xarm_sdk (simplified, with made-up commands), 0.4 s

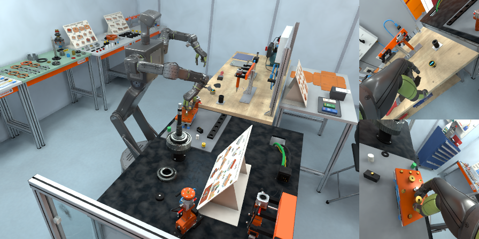R 431 -143 950, 0 -1 -100, -58 -82 1, 16, tips 16 31 124, 24 60 125, 6 62 125, -10 43 56, -22 41 51. L 316 398 1067, 0 0 -100, -99 17 0, 34, tips 15 -13 124, 15 -80 125, 6 -43 74, -10 -40 66, -21 -39 60. Base. Camera 940 -1587 1834, -31 78 -54, 92 39 3
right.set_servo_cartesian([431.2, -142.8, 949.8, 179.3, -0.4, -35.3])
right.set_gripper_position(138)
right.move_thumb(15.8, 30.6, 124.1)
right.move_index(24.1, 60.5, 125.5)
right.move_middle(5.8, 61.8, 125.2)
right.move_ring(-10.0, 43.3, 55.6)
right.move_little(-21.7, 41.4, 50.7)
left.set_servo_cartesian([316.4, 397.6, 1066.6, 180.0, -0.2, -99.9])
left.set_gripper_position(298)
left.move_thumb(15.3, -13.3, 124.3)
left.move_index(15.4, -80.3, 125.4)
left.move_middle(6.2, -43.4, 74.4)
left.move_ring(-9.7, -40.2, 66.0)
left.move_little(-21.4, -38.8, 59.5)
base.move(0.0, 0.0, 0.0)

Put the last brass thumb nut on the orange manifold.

right.set_servo_cartesian([431.7, -142.9, 948.1, 179.7, -0.3, -46.8])
right.set_gripper_position(5)
right.move_thumb(16.3, 51.2, 117.3)
right.move_index(21.2, 49.5, 121.7)
right.move_middle(6.5, 52.8, 121.3)
right.move_ring(-10.2, 43.6, 55.4)
right.move_little(-21.3, 41.4, 50.7)
left.set_servo_cartesian([316.6, 397.6, 1066.5, 180.0, -0.2, -99.9])
left.set_gripper_position(299)
left.move_thumb(15.8, -13.5, 124.3)
left.move_index(16.0, -79.8, 124.8)
left.move_middle(6.2, -43.6, 74.8)
left.move_ring(-9.7, -40.3, 66.3)
left.move_little(-21.2, -38.9, 59.4)
